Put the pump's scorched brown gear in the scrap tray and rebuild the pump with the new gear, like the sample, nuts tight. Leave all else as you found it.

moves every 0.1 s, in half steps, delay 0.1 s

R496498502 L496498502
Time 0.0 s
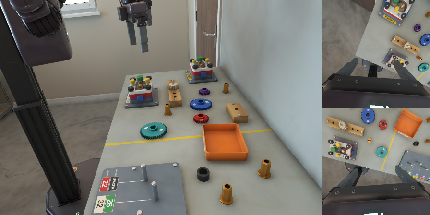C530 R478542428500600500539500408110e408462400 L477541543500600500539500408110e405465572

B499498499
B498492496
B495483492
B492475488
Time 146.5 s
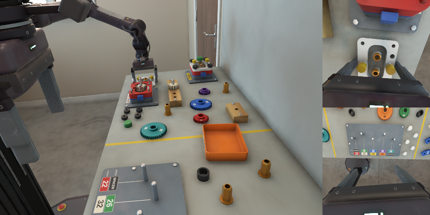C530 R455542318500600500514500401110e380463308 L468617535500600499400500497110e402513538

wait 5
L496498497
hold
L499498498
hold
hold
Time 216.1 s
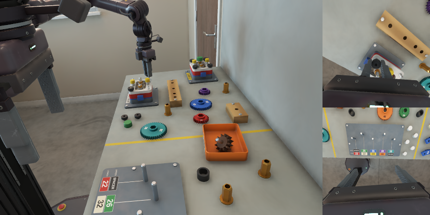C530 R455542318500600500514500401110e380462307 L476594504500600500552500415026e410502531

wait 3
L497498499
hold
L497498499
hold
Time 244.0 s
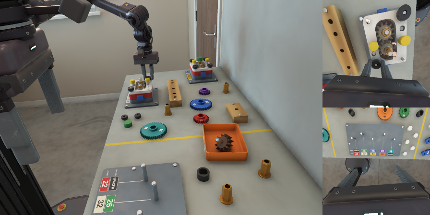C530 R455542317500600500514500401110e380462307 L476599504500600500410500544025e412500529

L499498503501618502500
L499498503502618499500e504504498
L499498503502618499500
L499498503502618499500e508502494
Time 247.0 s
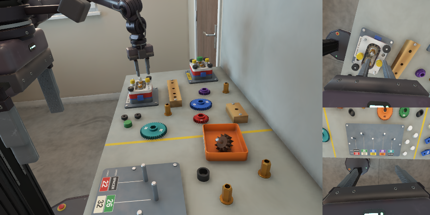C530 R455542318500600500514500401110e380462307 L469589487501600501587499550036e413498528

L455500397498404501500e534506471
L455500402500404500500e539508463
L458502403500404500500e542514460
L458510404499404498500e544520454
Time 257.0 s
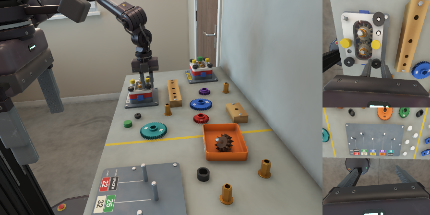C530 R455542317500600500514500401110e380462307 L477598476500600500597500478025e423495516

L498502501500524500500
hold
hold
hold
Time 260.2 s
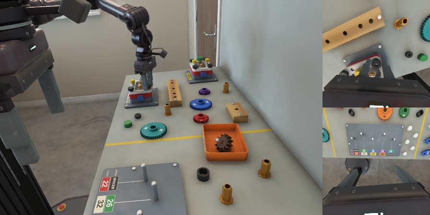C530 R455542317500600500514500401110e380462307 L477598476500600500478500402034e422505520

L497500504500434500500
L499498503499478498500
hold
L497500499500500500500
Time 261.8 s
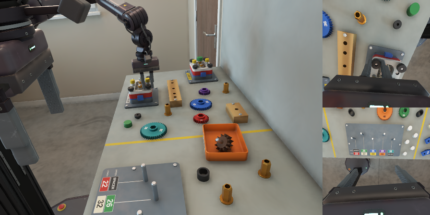C530 R455542317500600500514500401110e380462307 L477599476499600500400499507025e423496517

L499500503500618500500e503500496
L499500503500618500500
L499500503500618500500e504504498
L499500503500616500500e503508501
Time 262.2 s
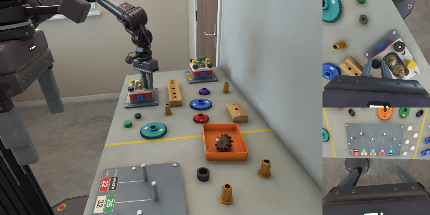C530 R455542317500600500514500401110e380462307 L476599476500600500444500583025e423495516

L499500503500616500500
L499500503500618500500e502504499
L499500503500618500500
L501500502500618500500e504504495
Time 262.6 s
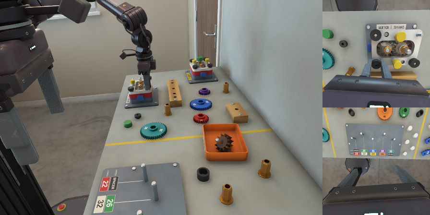C530 R455542317500600500514500401110e380462307 L476599477500600500540500592025e423495516

L501500502500618500500
L501500502499618498500e502504499
L500500500499618498500
L500500500500618500500e502502499
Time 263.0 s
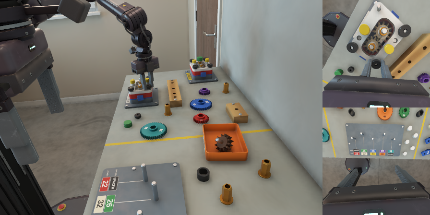C530 R455542317500600500514500401110e380462307 L477599477500600500597500526025e423495516

L498500501500618500500
L498500501500608500510
L498500501500568500509
hold
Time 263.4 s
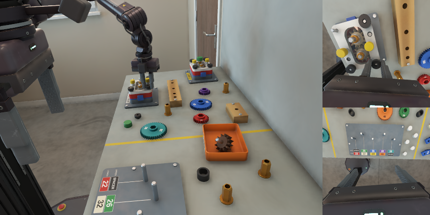C530 R455542317500600500514500401110e380462307 L477599477500600500590500457025e423493515

hold
L498500501500500500500
hold
L496498502
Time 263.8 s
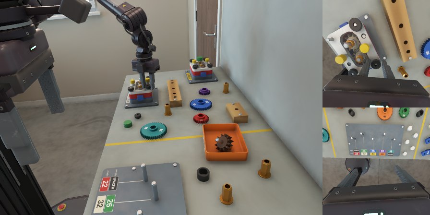C530 R455542317500600500514500401110e380462307 L477599476500600500588500453034e423493515

hold
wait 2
L498498501500450500500
L498498501500400500500
L498500501499384498500
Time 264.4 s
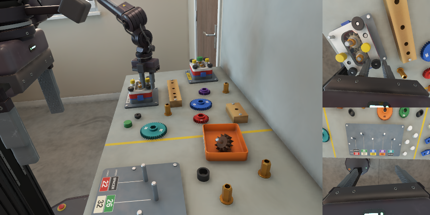C530 R455542317500600500514500401110e380462307 L477599476500600500597500477034e423496516

L496500502499384498500
L496500502500384500500
L498498501500384500500
L498498501500382500500e500516504
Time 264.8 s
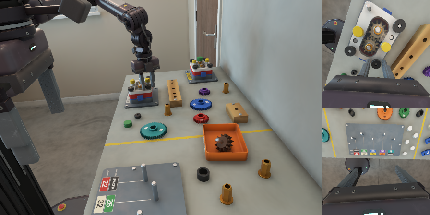C530 R455542317500600500514500401110e380462307 L477599477500600500572500570034e423502519

L498500501500382500500
L498500501500384500500e504508498
L496498502500382500500
L498498501500382500500e503498496
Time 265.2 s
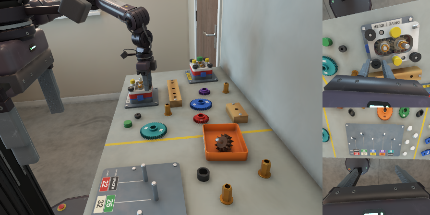C530 R455542317500600500514500401110e380462307 L477599477500600500501500600034e423504520

L496500502500382500500e503494494
L498498501502384499500e503500496
L496498502502384499500e504504495
L496500502500382500500e504502495
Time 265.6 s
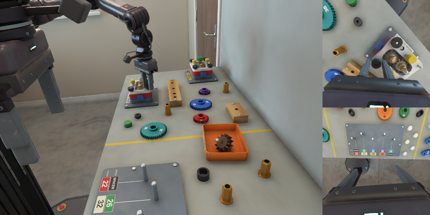C530 R455542317500600500514500401110e380462307 L477599477500600501416499554034e423504520

L498500501500382500500e503498496
L498500501500384500500
L498498501499384498500e500500500
L496498502500382500500
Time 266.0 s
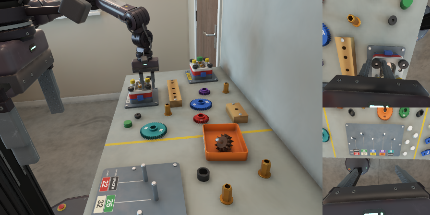C530 R455542317500600500514500401110e380462307 L477599476500600500402500479034e423504520

L496498502500382500500e503498496
L498500501500382500500e503498496
L498498501500390500483e503496496
L498498501500432500500
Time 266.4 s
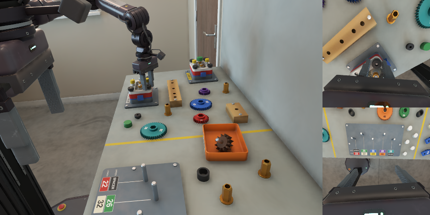C530 R455542317500600500514500401110e380462307 L477599477500600500464500407034e423503520

L498498501
Le503498496
hold
L496500502500500500500
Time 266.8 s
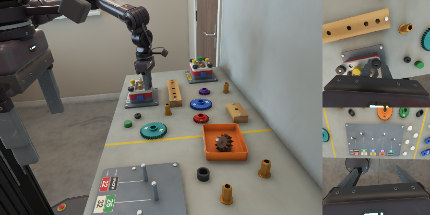C530 R455542317500600500514500401110e380462307 L477599476500600500473500404025e423503520

L496500502500508500500
L496500502500550500500
L496500502500594500500e505482488
L496500502500614500500
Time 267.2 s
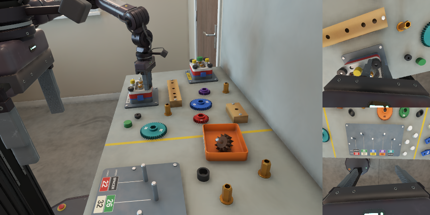C530 R455542317500600500514500401110e380462307 L477599476500600500449500414025e423501519

L497500504500618500500e504474486
L497500504500618500500
L497500504500616500500
L497500504500616500500e504494491
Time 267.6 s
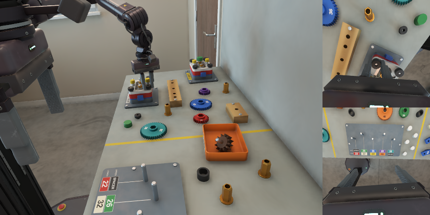C530 R455542317500600500514500401110e380462307 L477599476500600500400500497025e423496516

L497500504500618500500e502506499
L499500503500618500500
L500500504500618500500e504502495
L500500504500618500500
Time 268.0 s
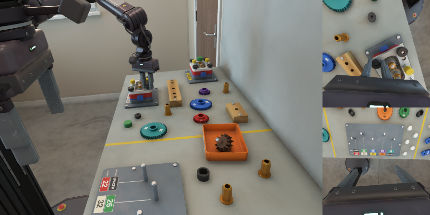C530 R455542317500600500514500401110e380462307 L476599476500600500427500569025e423496516

L500500504500616500500e504506498
L499500503500616500500e504508498
L499500503500618500500e504502495
L501500502500618500500e504502495
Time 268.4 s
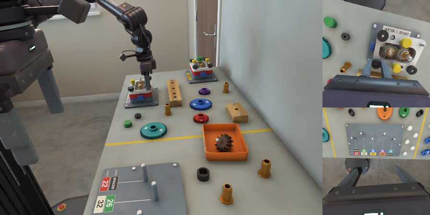C530 R455542317500600500514500401110e380462307 L476599476500600500508500600025e423496517

L501500502500618500500
L501500502500618500500e504504495
L501500502500618500500
L500500500500618500500e502504499
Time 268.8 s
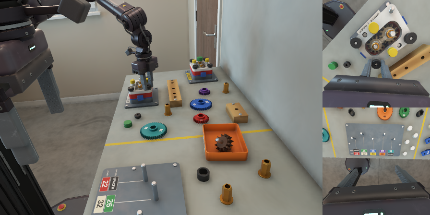C530 R455542317500600500514500401110e380462307 L477599477500600500589500546025e423495516

L498500501500618500500
L498500501500618500500
L498500501500608500510
L498500501500568500509
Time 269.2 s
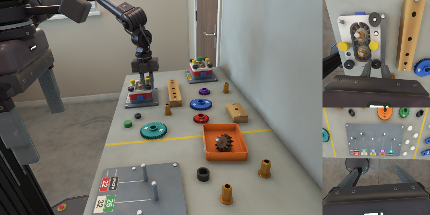C530 R455542317500600500514500401110e380462307 L477599477501600500595499470025e423492515

hold
hold
hold
hold
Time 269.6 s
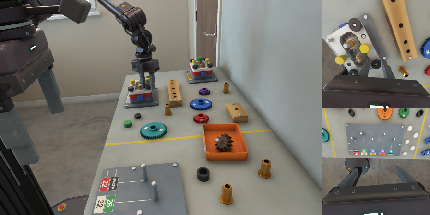C530 R455542317500600500514500401110e380462307 L477599477500600500588500452035e423492515

L498498501500500500500
hold
hold
L496500502500450500500
L496500502500400500500
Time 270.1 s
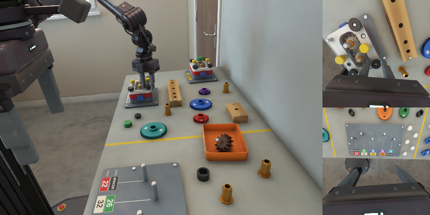C530 R455542317500600500514500401110e380462307 L477599476500600500594500466034e423493515

L498500501500384500500
L499498503500384500500
L496498502500384500500
L496500502500382500500
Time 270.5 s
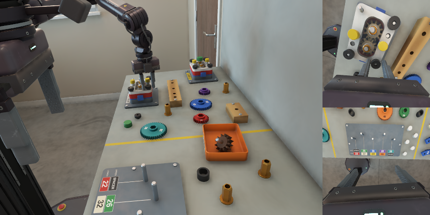C530 R455542317500600500514500401110e380462307 L477599476500600500580500561034e423499518

L496500502500382500500
L498498501500382500500e502520504
L498498501502384499500
L498500501502384499500e504504495
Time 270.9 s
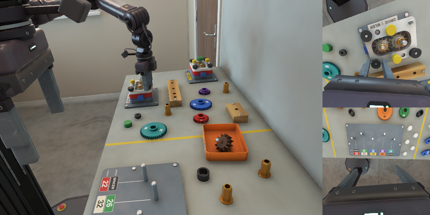C530 R455542317500600500514500401110e380462307 L477599477500600501513499599034e423504520

L498500501500382500500e503498496
L498498501499382498500e501494497
L496498500500384500500
L496498502500384500500e503500496
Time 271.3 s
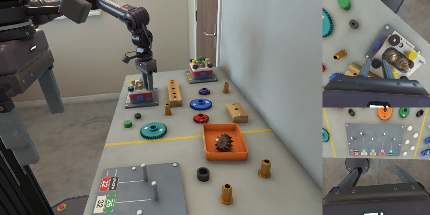C530 R455542317500600500514500401110e380462307 L477599476499600500423499564034e423504520

L498500501500382500500e503498496
L498498501500382500500e504502495
L496500502500382500500e502504499
L498500501500384500500e503498496
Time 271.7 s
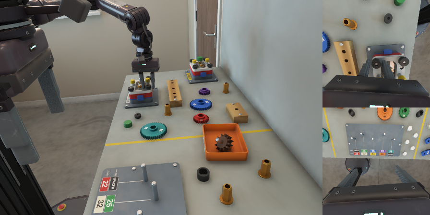C530 R455542317500600500514500401110e380462307 L477599477499600500402499480034e423504520

L498500501500384500500e503500496
L498498501500382500500e502504499
L496498502500382500500e502504499
L496498502500382500500e502504499
